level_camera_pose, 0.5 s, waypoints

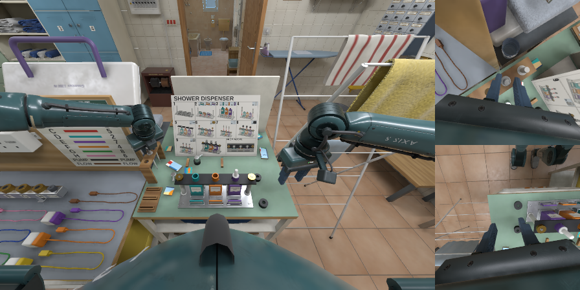R 222 379 250, 0 100 0, -98 0 -19, 46. L -284 423 422, -31 91 29, 70 1 71, 25. Base. Head 0 44. Camera 564, 0 69 72, 100 0 0
R556595313500600500402500481046 L429606356469591529570501571025 B500500500 E500500

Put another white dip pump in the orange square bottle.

R555595312500600500402500481046 L429606356470591529570501571007
